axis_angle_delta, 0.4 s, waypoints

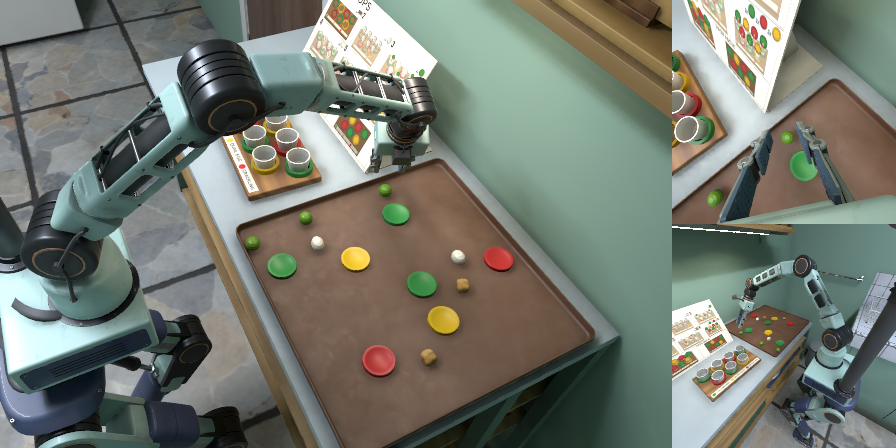R 653 58 99, 18 39 -90, 91 -42 0, 43. Base. Camera 135 -652 918, 31 57 -76, 89 -45 4

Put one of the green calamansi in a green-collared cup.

position: 0.1 0.2 -2.7; gripper: 3.6
